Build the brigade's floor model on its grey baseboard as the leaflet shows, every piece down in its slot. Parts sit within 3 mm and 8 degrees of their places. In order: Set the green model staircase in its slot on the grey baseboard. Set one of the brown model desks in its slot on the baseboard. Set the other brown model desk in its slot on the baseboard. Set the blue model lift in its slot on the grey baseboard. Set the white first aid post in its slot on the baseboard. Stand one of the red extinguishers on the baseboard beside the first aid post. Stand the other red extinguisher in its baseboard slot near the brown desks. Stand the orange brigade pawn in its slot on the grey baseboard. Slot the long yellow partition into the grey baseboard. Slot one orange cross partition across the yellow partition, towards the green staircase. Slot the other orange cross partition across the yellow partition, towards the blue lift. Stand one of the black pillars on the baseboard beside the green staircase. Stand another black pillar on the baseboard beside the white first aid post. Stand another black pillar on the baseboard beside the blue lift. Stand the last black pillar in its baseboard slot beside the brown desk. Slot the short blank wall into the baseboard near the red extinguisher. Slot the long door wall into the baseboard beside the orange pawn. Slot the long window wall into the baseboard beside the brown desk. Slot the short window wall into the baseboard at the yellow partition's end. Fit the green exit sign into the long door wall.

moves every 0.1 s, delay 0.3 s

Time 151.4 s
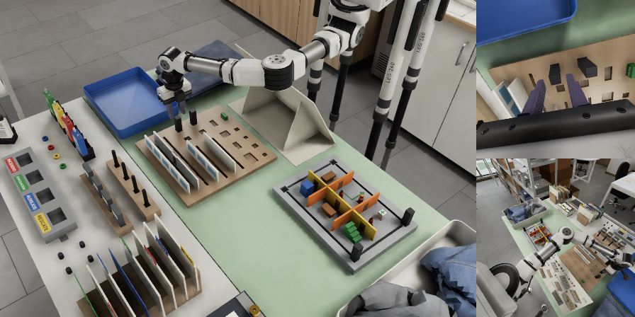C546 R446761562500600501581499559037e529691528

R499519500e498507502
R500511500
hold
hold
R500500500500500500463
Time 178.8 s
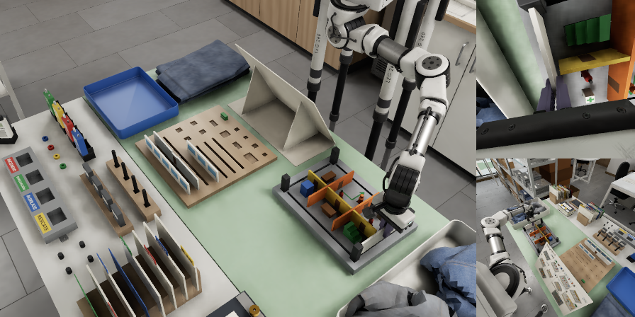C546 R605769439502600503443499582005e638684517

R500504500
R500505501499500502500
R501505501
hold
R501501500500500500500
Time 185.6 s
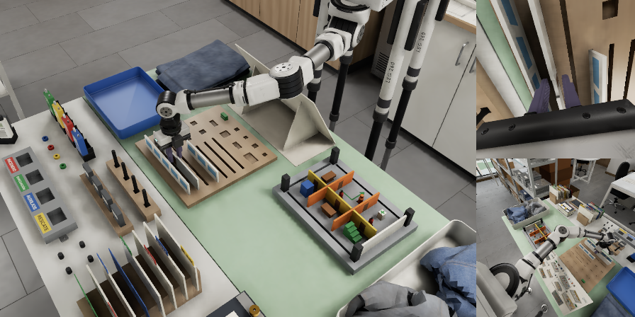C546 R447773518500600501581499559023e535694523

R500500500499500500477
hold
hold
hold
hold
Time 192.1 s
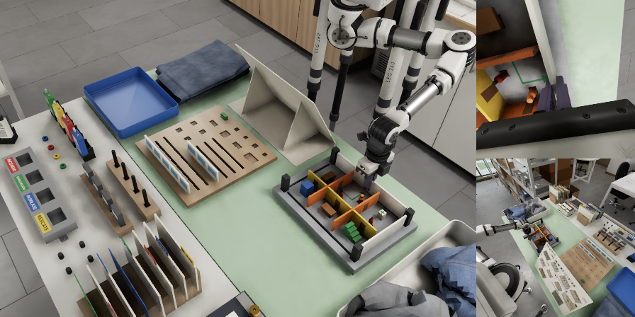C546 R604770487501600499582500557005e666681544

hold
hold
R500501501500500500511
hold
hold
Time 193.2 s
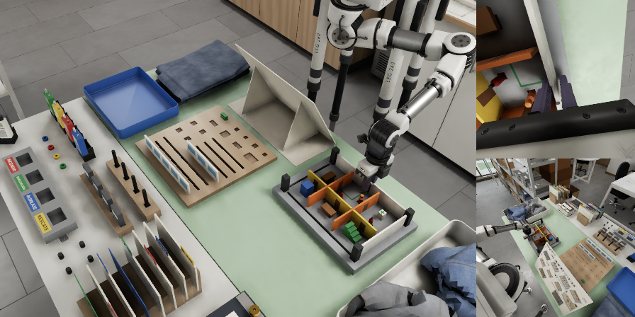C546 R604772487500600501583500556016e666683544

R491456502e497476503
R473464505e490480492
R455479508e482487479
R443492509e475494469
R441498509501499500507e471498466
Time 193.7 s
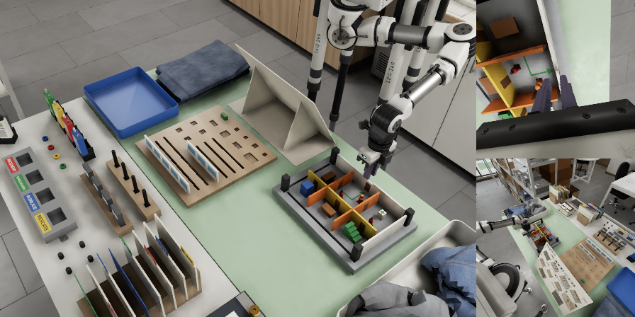C546 R601756487500600500583500557016e665675546

R441500510e469500466
R442500510e466499467
R442500510e461500467
R442500509e460502469
R441500510e458503471
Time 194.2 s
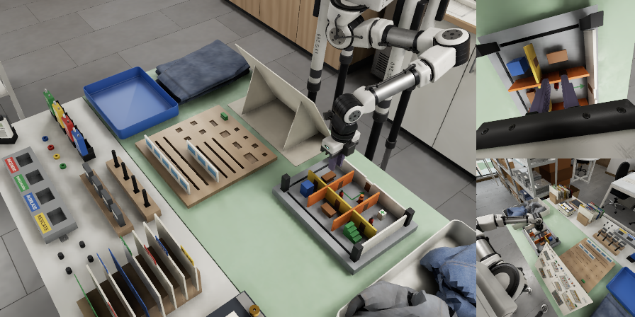C546 R573752492500600501582499557023e652672531

R441500510499500501500e454503473
R442500510e452503476
R442500510e450503479
R442500510500499500500e448504482
R442499510e447504485
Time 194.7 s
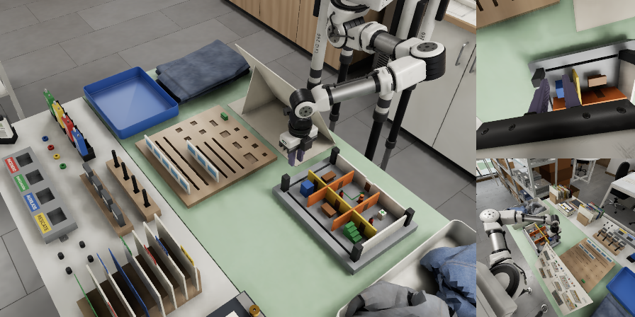C546 R542752497500600501582499557023e630672515

R442499510e446504489
R442500509e446506492
R442500510e446506496
R442499510500499501500e446507499
R442499510e446507503
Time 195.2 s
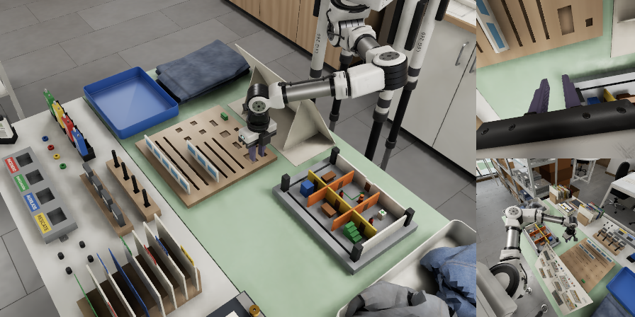C546 R513752502501600501582499558023e603674506

R442499510e444506507
R443500510e445509510
R442500510e445510514
R442500509e444508519
R443500510
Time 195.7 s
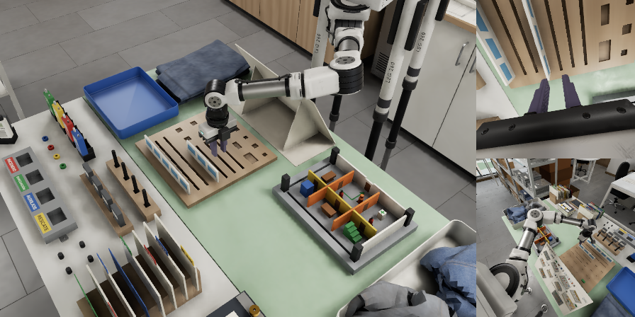C546 R483752506501600501581499559023e574678506

R444502509
R447506509499499501500
R456512507
R466517505
R480518502e479511518
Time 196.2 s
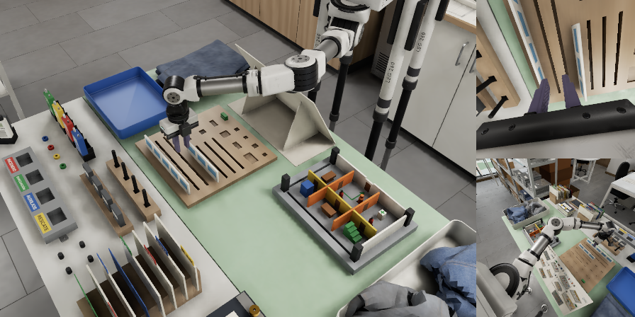C546 R453753511501600501581498559023e544683517

R490516500
R497509499
hold
hold
hold
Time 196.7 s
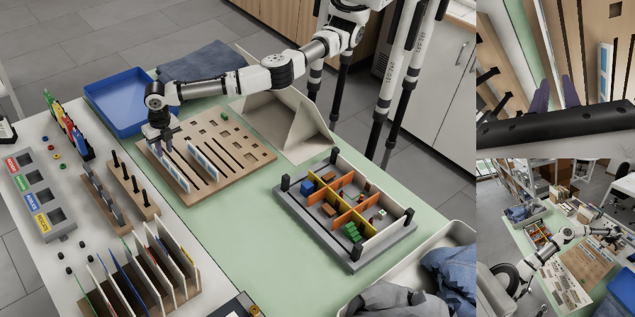C546 R440761513501600501580499559023e528690528

R500510499
R500520499
R500527500
R500526500
R500522500
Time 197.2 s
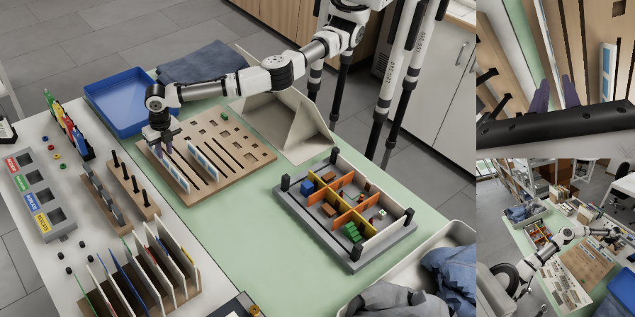C546 R441764513500600500580499559023e528692528

R500516500
R500508500
hold
hold
R500500500500500499477
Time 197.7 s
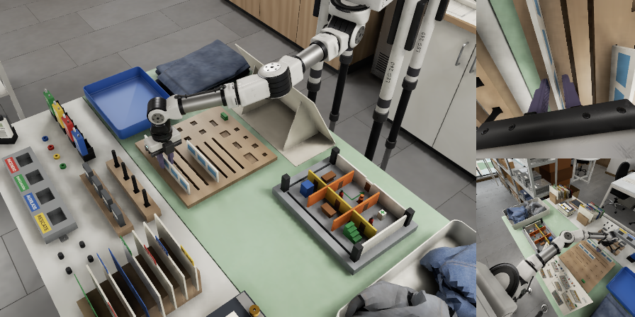C546 R441775513500600501580499559023e527699530

hold
hold
hold
hold
hold
hold
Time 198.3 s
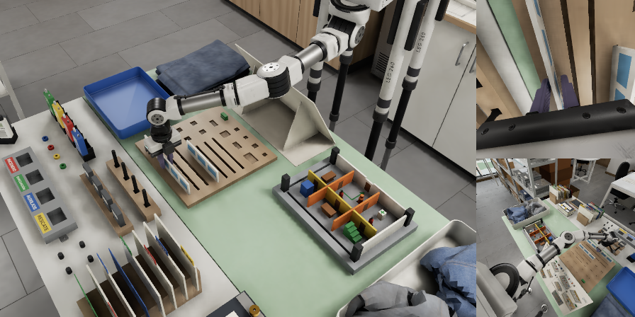C546 R440775513501600501580499559012e527699530

hold
R500488500e503490498
R502476499e504483495
R509463495e514477486
R518457491e524474480
R531459485501501500500e534472473
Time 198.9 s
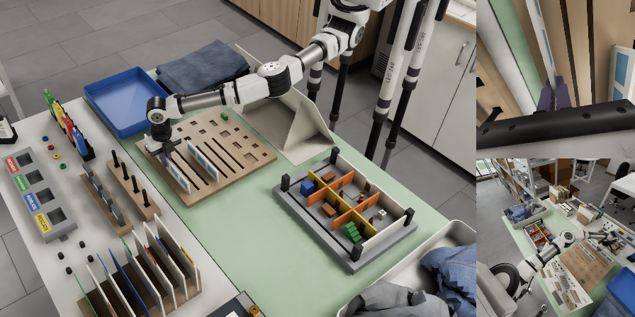C546 R440772513501600500581499559006e527698530

R539465481
R547475477
R550481476
R552488475e551486477
R552491475e550487481
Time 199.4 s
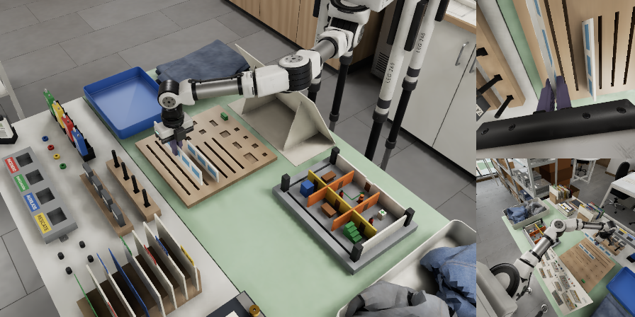C546 R454753506500600501581499559006e540685519

R553494474e550491484
R553497474500501500500e550495487
R553499474e550493491
R553499474e548494494
R553499474e546497496
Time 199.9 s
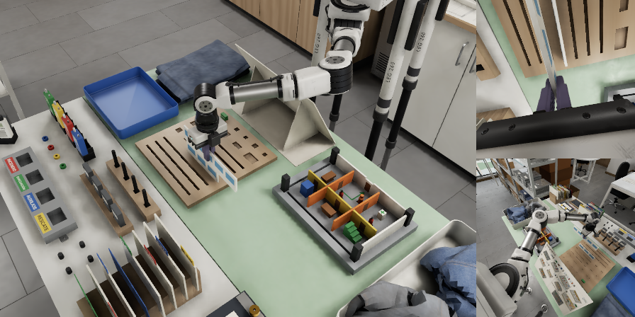C546 R481748494500600501581499559006e567679508

R552500474e546498499
R552501475e544499501
R553500475e542499503
R553499474e541499505
R553499474500501500500e540499507
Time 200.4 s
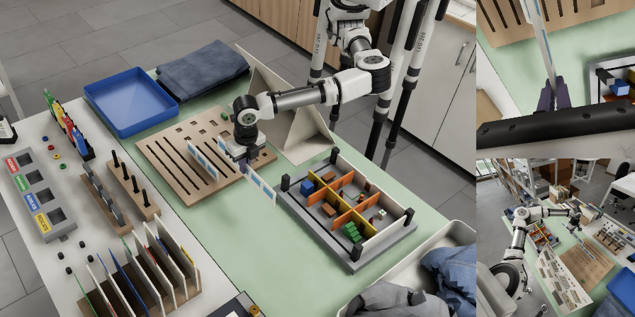C546 R508747480500600501582500558006e592676505

R553500474e537500508
R552500474e534500509
R551500475e530500509
R549500476e528503509
R544501479e523503508
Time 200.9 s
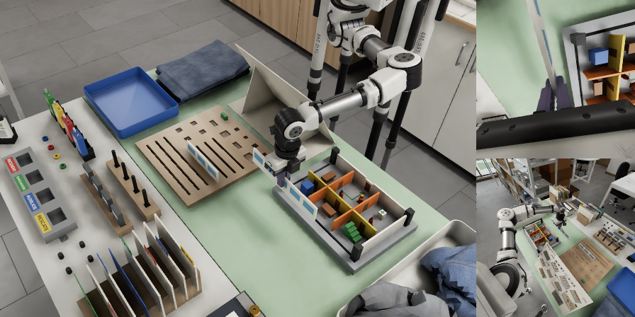C546 R536747467499600501582500557006e613676508

R536502483e518503507
R524506489e511503504
R513509494
R505507497
hold
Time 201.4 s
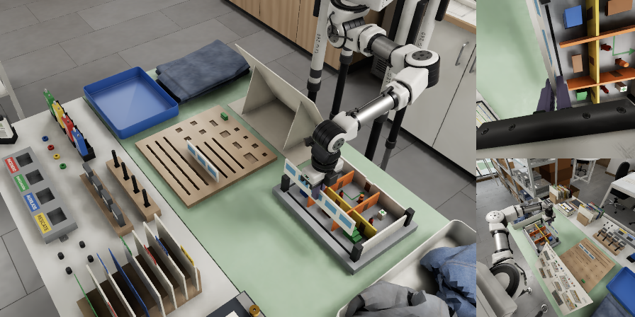C546 R558748457499600501582500557006e627677512

hold
hold
R501503500500501499500
R501507500
R501513500
R500517500
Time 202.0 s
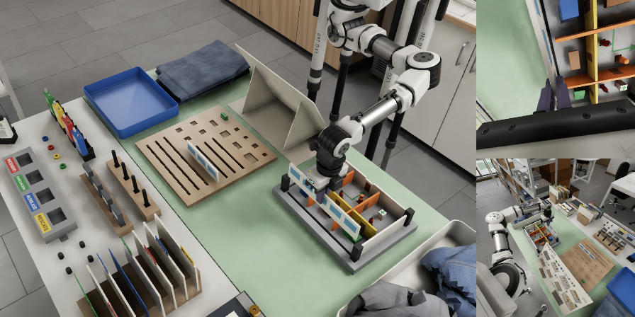C546 R560751456499600501582500557006e628679513

R500523500
R500527500e497512497
R500525501499500500500e498509498
R500518501
R500513500499500499500
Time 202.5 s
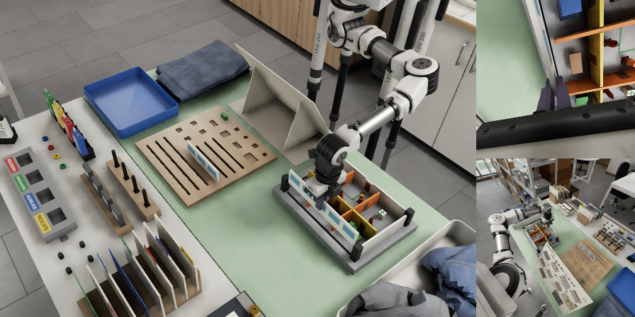C546 R560759456500600501583499556006e628683512

R501511499
R500509499
R500507500
R499504502
R498502503
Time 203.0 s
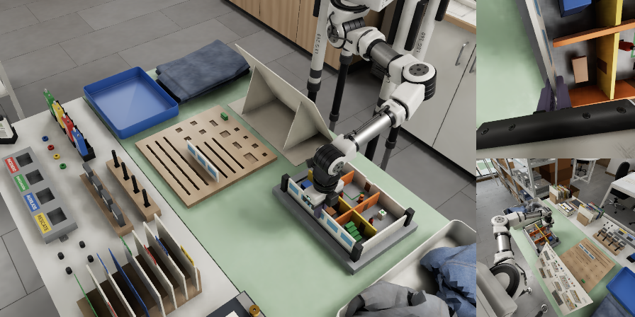C546 R561768456501600500582499557006e627687511

R499503502
R500504500501500501500
R500506500
R501506500
hold
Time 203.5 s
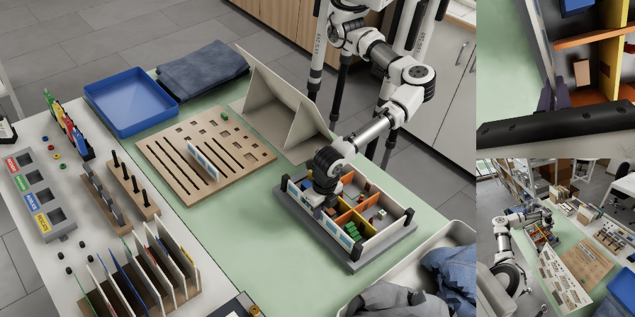C546 R560770456501600500582499557006e627688511

hold
hold
hold
R500501500501500500510
hold
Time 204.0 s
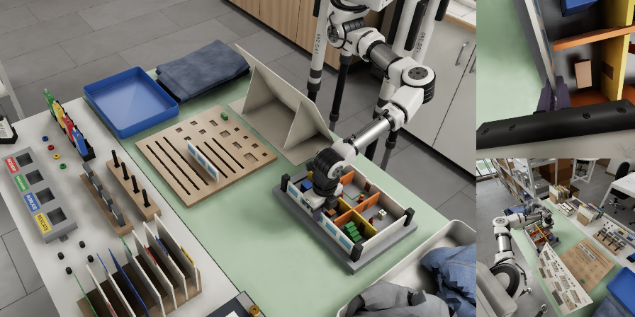C546 R560771456500600500582500557006e627690511

hold
hold
hold
hold
hold
hold
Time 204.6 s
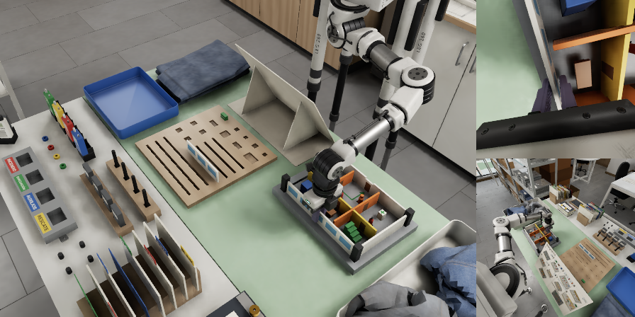C546 R560772456500600501582499557016e627690511

hold
hold
R500499500
R500490500
R500479501e501486501
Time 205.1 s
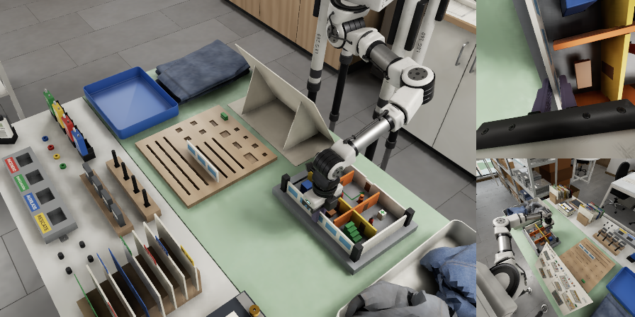C546 R560772456500600501582499557016e627690511

R496467503e501479502
R490460506e499477502
R477465515e494481500
R464476524e486487496
R456487529e481491494
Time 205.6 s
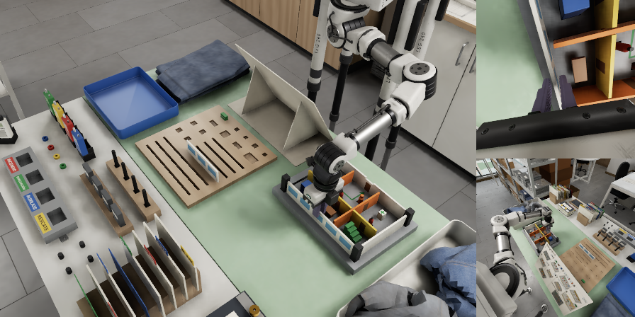C546 R560764456500600501582499557016e628685511

R455493530501499500507e478494493
R455497531e475497492
R454499531e472498492
R454501531e469499492
R454501531e467498493
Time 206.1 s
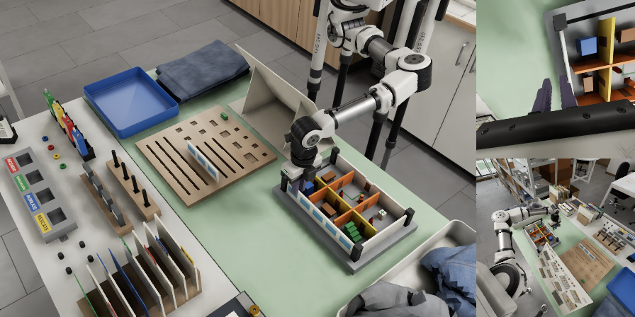C546 R542752468501600501582499557016e620678509

R454500531500499501500e467499494
R454500531e465501495
R455500531e464500497
R455500531500500500500e460501498
R454499531e459500500
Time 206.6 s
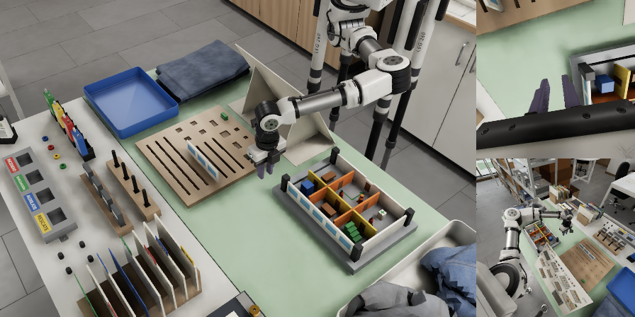C546 R519752484501600501582499558023e604677505

R454499531e457501502
R455500531500499500500e456502504
R455500530e456503506
R456502530e456504508
R459506528
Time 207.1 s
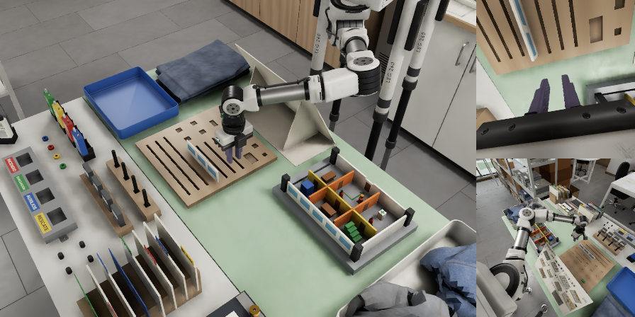C546 R495752500501600501581499558023e583677505

R468512522
R477517515
R488519507
R496516502
R500510500
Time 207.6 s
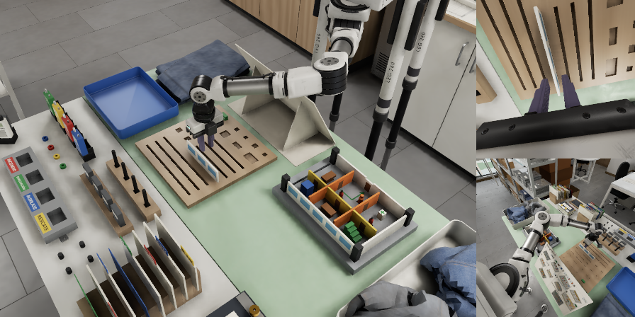C546 R474755514501600501581499559023e562681509

hold
hold
hold
R500509501e500502500
R500519502e499507500
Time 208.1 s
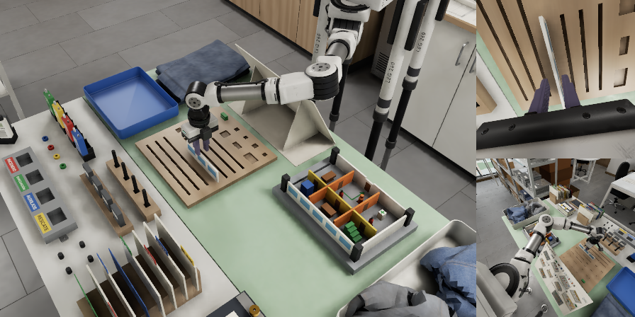C546 R471761516501600501581499559023e558685509

R500526502e499512500
R500527500e497512501
R500522499
R500516500
R500507500
